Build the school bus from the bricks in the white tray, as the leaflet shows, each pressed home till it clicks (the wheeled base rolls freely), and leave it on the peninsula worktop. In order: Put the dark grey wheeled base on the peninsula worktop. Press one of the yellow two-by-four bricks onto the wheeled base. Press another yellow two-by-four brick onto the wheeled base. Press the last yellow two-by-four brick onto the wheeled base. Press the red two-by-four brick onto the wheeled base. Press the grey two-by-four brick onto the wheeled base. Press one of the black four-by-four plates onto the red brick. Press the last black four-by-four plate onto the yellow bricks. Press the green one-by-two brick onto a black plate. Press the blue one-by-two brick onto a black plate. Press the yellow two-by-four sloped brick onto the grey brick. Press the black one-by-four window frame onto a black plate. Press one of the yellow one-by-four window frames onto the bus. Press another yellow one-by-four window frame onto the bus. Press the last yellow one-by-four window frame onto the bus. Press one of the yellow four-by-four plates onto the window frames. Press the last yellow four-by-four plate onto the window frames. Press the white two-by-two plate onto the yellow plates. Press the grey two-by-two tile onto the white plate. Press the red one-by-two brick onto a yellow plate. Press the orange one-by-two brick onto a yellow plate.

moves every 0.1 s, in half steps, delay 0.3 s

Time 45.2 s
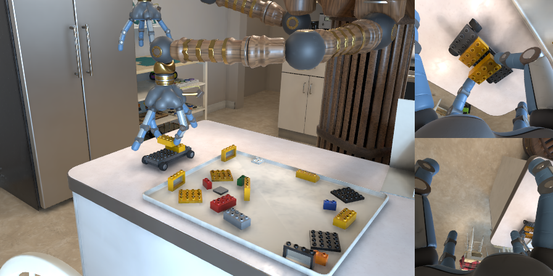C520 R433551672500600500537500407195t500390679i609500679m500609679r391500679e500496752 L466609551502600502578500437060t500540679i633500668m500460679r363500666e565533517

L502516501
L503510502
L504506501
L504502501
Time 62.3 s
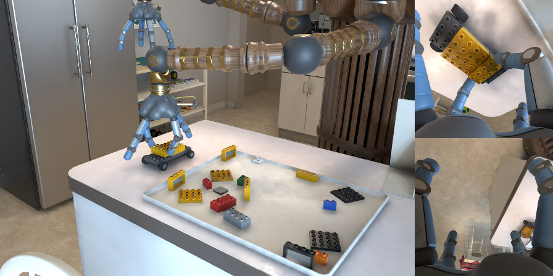C520 R433551672500600500537500407195t500390679i609500679m500609679r391500679e500496752 L461615545499600500577501437060t500540679i632500668m500460679r362500664e564536519

hold
L503500499
hold
hold
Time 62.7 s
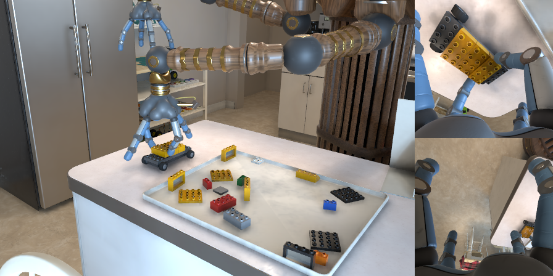C520 R433551672500600500537500407195t500390679i609500679m500609679r391500679e500496752 L462616545499600500577501437060t500540679i632500668m500460679r362500664e564536519

Lm500505498
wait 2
Lt500490496m500515494
Lt500480491i498500501m500529486r501500501
Lt500470485i495500503m500542476r503500502
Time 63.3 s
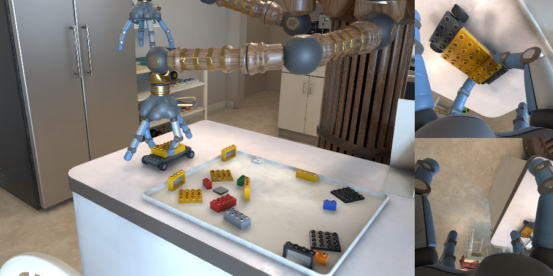C520 R433551672500600500537500407195t500390679i609500679m500609679r391500679e500496752 L461616545499600500577501437060t500540679i632500668m500460679r362500664e564536519

Li492500505r506500504
L503502499i492500505r506500504
L502508501i492500504r508500505
L502514501i494500503r508500505
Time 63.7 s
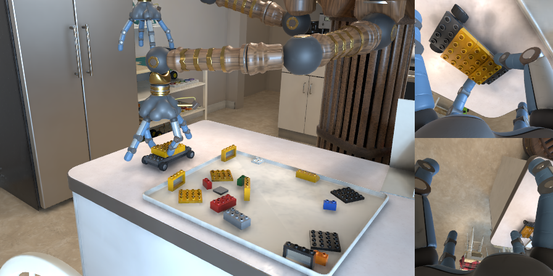C520 R433551672500600500537500407195t500390679i609500679m500609679r391500679e500496752 L462616545499600500577501437057t500538678i630500669m500462678r363500666e564536519

L503520499i495500502r507500504
L503526499i496500502r506500503
L503530499m501541477r505500503
L503528499t500471485i498500501m500541477r505500502
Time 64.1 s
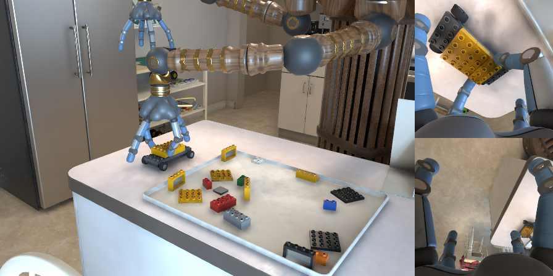C520 R433551672500600500537500407195t500390679i609500679m500609679r391500679e500496752 L462616545499600500578501437056t500538678i620500675m500462677r372500671e564537519

L503528502
L503522502
L504510501i499500500r503500501e494502506
L504502501e498498503
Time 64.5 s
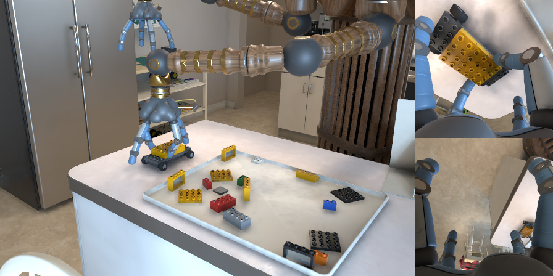C520 R433551672500600500537500407195t500390679i609500679m500609679r391500679e500496751 L461618544499600500578501437056t500538677i617500677m500462677r379500675e564538519

L504496501502500501500e496496502
L504494501e495500504
L504494501
hold
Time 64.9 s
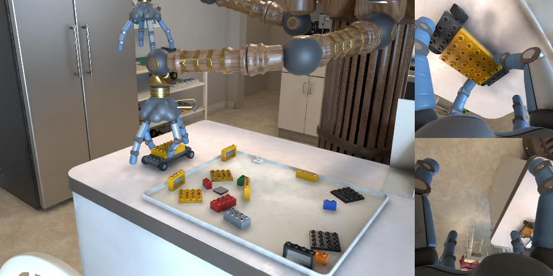C520 R433551672500600500537500407195t500390679i609500679m500609679r391500679e500496751 L461617545499600500578501437056t500538678i615500677m500462677r383500676e564537519

hold
hold
hold
Lt500485494m500522491
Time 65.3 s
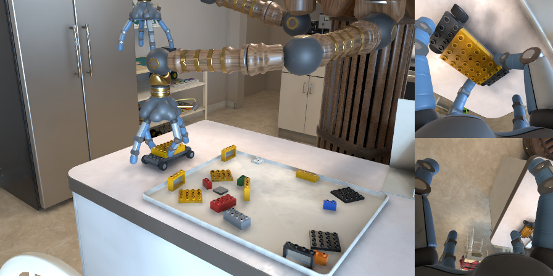C520 R433551672500600500537500407195t500390679i609500679m500609679r391500679e500496752 L461617545499600501577502437056t500538678i615500677m500462677r384500677e564536518

Lt500499500m500501500
Lt500501500m500499500
Lt500501499
Lt500501499m500499499
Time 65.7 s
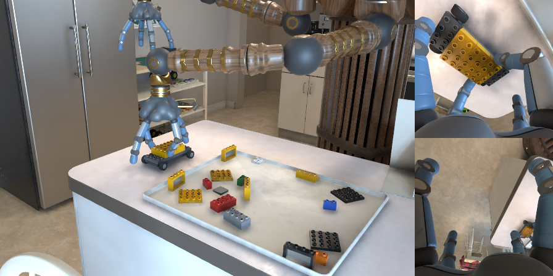C520 R433551672500600500537500407195t500390679i609500679m500609679r391500679e500496752 L461617545499600501578502437057t500538678i615500677m500462677r384500677e564536518

Lt500502499m500499499
Lt500502500m500499500
Lt500501500m500499500
Li507500497m500499500r493500497
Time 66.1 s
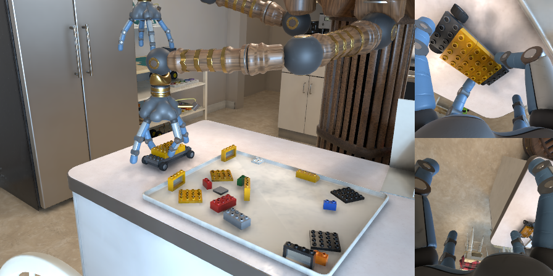C520 R433551672500600500537500407195t500390679i609500679m500609679r391500679e500496752 L462617545499600501578502437062t500541678i615500677m500459678r384500677e564536518

Lt500501501i516500491m500498501r482500490
Lt500502501i517500491m500497501r480500488
Lt500502501i516500490r482500488
Li513500491r488500491
L503486499i511500491r492500493
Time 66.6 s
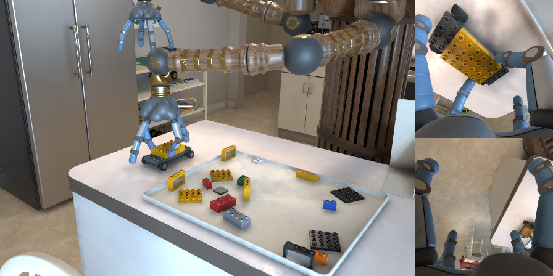C520 R433551672500600500537500407195t500390679i609500679m500609679r391500679e500496752 L462617545499600501578502437065t500543678i619500675m500458678r380500675e564536518

L503464499i508500493r495500496
L509452489500494500500
L524454470499482502500
L537468450497472501500i501500499e530484472
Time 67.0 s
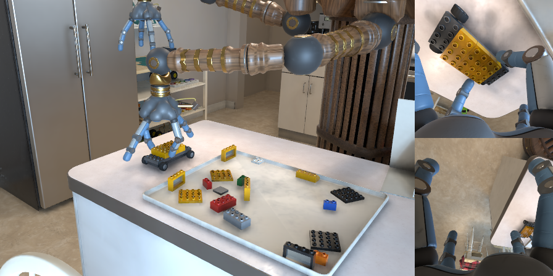C520 R433551672500600500537500407195t500390679i609500679m500609679r391500679e500496752 L462616545499600501578502437069t500545679i641500662m500456678r358500660e564536518

L544484440497468501500e538490467
L545496438499466502500e538496467
L545502438500464500500
L545498438498464499500r500500499
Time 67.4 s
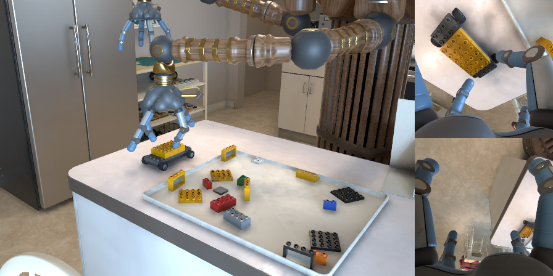C520 R433551672500600500537500407195t500390679i609500679m500609679r391500679e500496752 L466607539498600499585501447070t500545679i645500658m500456678r354500658e569531513

L546500440497466501500
L545500438497466501500r499500499e537500476
L546500437497466498500e531498482
L545500438497466498500e528498482
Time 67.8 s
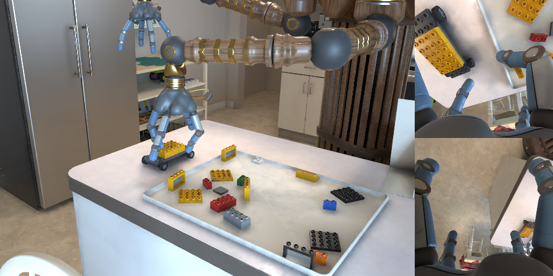C520 R433551672500600500537500407195t500390679i609500679m500609679r391500679e500497751 L475607525498600497596501472070t500545679i646500657m500456678r355500658e579531505

L545502438497464501500e531500482
L545500438497464501500e533506483
L545496438497466498500e530498486
L546502440497466498500e522500488
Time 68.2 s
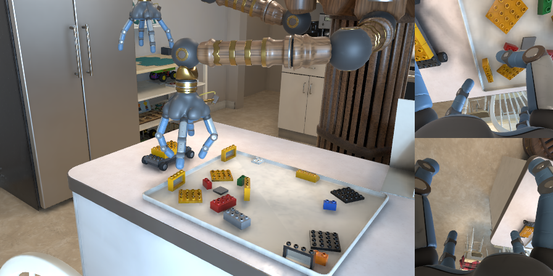C520 R433551672500600500537500407195t500390679i609500679m500609679r391500679e500496752 L485607511499600494600501498070t500545679i646500657m500456678r354500657e589530499

L544500440497464498500e523502491
L542496439497464498500e520502491
L545500438498466499500e523502491
L545504441498466499500e520504491
